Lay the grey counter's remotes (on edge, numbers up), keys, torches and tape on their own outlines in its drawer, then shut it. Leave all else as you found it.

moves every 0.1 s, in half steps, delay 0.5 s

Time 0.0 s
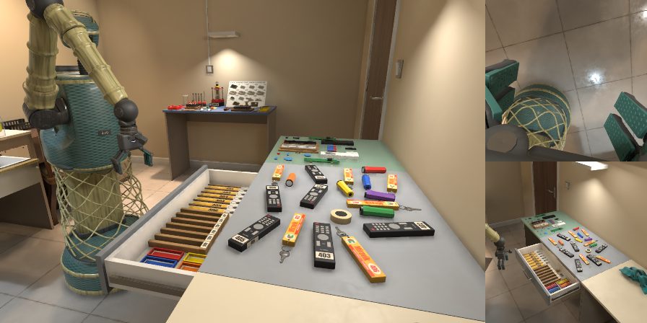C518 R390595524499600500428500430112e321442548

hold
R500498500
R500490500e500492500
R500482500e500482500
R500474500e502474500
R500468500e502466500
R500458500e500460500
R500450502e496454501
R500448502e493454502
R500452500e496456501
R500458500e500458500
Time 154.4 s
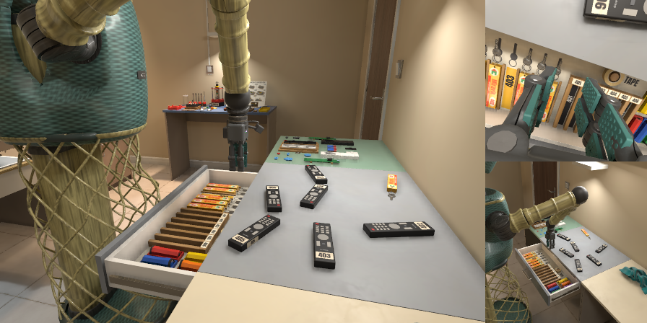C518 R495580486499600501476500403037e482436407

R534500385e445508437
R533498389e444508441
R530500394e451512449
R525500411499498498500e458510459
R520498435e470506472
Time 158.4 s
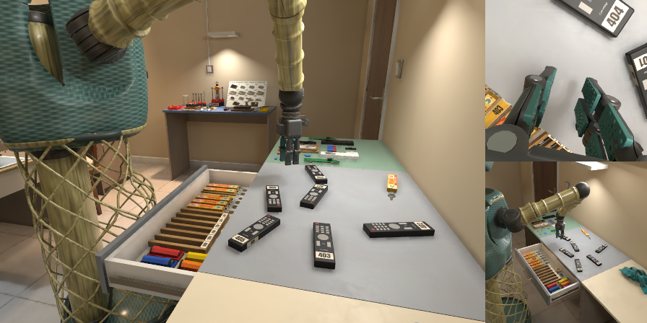C518 R541580504500600500525500403037e511438425

R594502484500570500500e514518520
R596502484500570498500e515520522
R594504484500570498500e516520527
R596502484500570500500e517518533
R596502486500570500500e520524538
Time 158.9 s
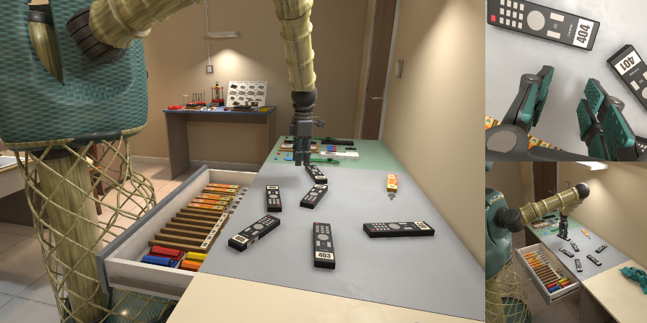C518 R554581502500600500493500400043e512440426

R596502486499570498500e520528538
R594504484499568498500
R594504484500570498500
R596504484500570498500
R596504484499570498500e521550550
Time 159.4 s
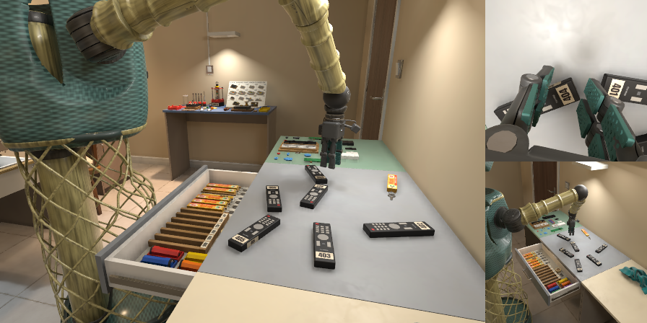C518 R580582498499600500433500426043e517446433

R594502486499568498500
R590502485500566498500
R584502485500562498500
R564504489499546498500
R543502494499532498500
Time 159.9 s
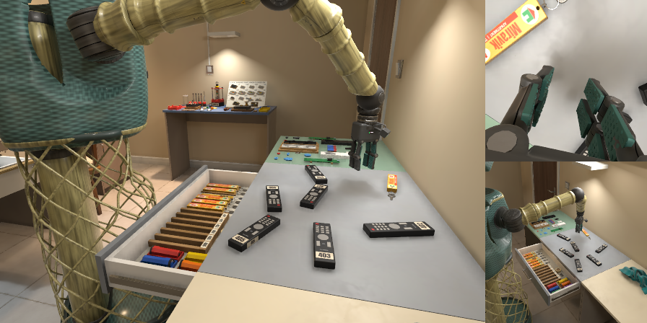C518 R610583493499600500401499489043e524458448

R521500497499516498500
hold
R500498502
hold
R500502502
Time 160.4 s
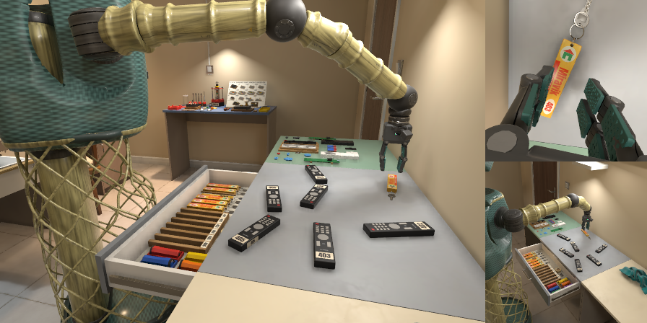C518 R630584490499600501408499539043e527472460

R499516504
R498532508
R499542512500498500500
R499544512
R498538508
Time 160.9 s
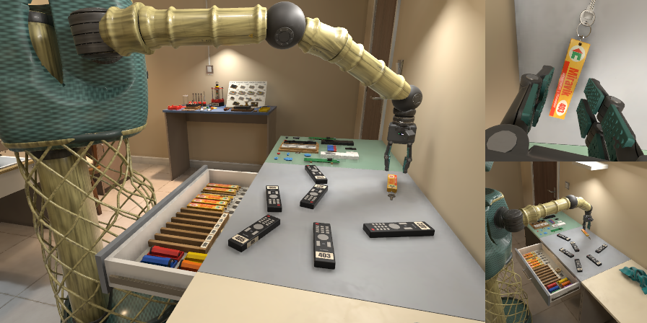C518 R633584490500600500411500546043e527475463

R497530503
R500516502
hold
hold
hold
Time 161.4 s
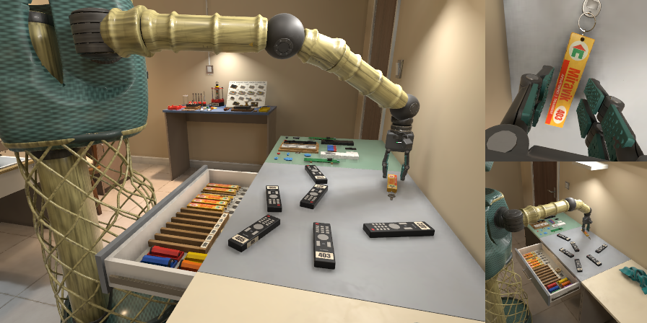C518 R633592492500600500411500545043e527482467

R500498502
R500498500
R498498500500500500479e500502492
hold
hold
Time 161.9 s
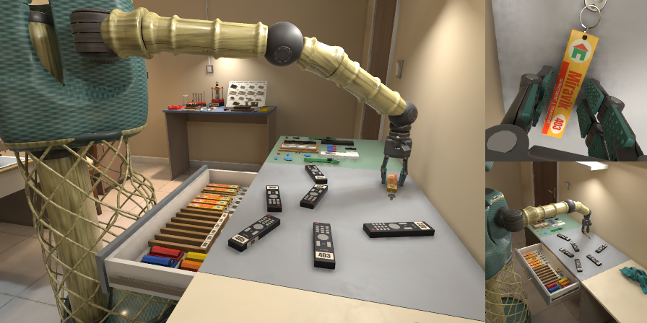C518 R633597492500600500411500545043e527486468

hold
hold
hold
R500486502500500500491
R500460502
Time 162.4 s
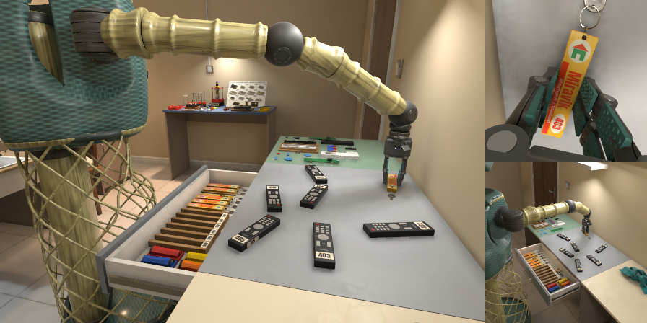C518 R633597492500600500411500545030e527486467

R498434501
R491416502
R471418508500494502500
R440430517500486502500e486396447
R412450522500476502500e480398438
